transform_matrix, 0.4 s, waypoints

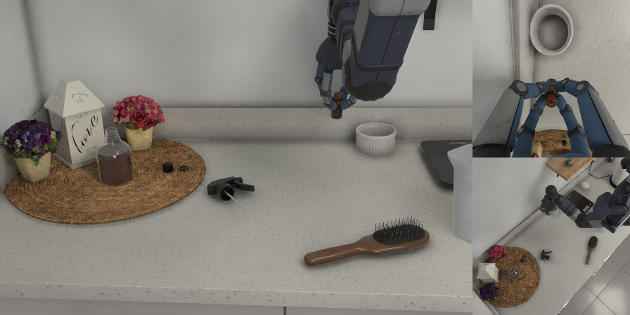R 68 -480 126, 3 -13 -99, 57 81 -9, 19, tips 0 -16 147, 17 0 146, 0 18 146, -18 0 147. Base. Camera 129 890 609, 11 -90 -41, -99 -11 -4
matrix: -0.818 0.575 0.027 0.068 0.568 0.814 -0.126 -0.480 -0.095 -0.088 -0.992 0.126; gripper: 0.019; thumb: 0.000 -0.016 0.147; index: 0.017 0.000 0.146; middle: 0.000 0.018 0.146; ring: -0.018 0.000 0.147
base: 0.000 0.000 0.000

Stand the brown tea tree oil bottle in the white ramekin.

matrix: -0.708 0.706 0.008 -0.019 0.706 0.708 -0.002 -0.505 -0.007 0.004 -1.000 0.101; gripper: 0.004; thumb: 0.000 -0.008 0.142; index: 0.004 0.001 0.140; middle: 0.001 0.005 0.140; ring: -0.005 -0.002 0.140
